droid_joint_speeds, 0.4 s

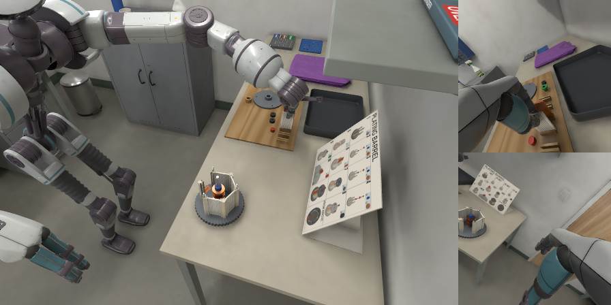R joints 26 66 36 129 72 -98 23, 515 -496 340, 0 0 -100, 100 0 0, 119, tips 21 -14 152, 30 130 154, 6 130 155. L joints 118 24 -112 54 70 -101 134, 911 357 114, 2 12 -99, 24 -96 -11, 0, tips 21 -50 152, 25 -67 154, 9 -54 89. Torso joints 444. Base. Camera 915 -585 844, -20 65 -73, 96 27 -2

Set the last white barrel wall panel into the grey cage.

[0.00, 0.00, 0.00, 0.00, 0.00, 0.00, 0.00, 0.00, 0.000, 0.000, 0.000, 0.000, 0.000, 0.000, 0.000, 0.000, 0.000, 0.01, 0.01, 0.01, 0.01, 0.00, -0.01, 0.00, 1.00, 0.000, 0.000, 0.000, 0.000, 0.000, 0.000, 0.000, -0.002, -0.015, 0.000, 0.000, 0.000, 0.000]
